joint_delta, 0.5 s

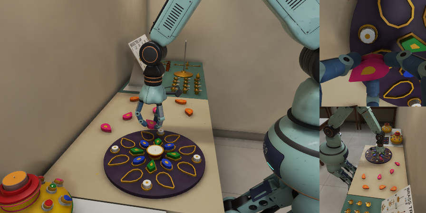R joints 7 31 109 2 31 -80, 445 -61 825, 0 0 -100, 32 95 0, 34, tips 0 -25 146, 21 12 146, -22 13 146. Torso joints 249. Base. Camera 350 611 1209, 10 -90 -43, -99 -12 3

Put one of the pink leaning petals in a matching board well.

R478529483502485510485t500510496i488494495m513492494 B500500500
